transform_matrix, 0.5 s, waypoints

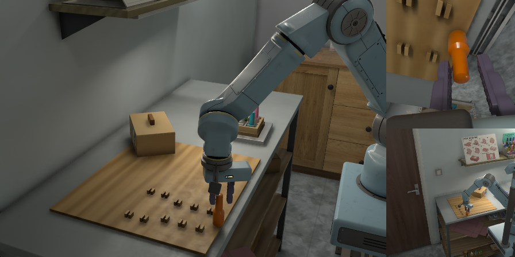R 446 327 80, 0 0 -100, -87 -50 0, 28. Base. Camera 186 1133 634, 34 -85 -41, -93 -37 2
matrix: 0.496 -0.868 0.002 0.446 -0.868 -0.496 -0.004 0.327 0.004 0.000 -1.000 0.080; gripper: 0.028
base: 0.000 0.000 0.000

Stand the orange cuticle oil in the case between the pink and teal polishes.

matrix: 0.496 -0.868 0.001 0.444 -0.868 -0.496 -0.003 0.326 0.003 0.000 -1.000 0.076; gripper: 0.000
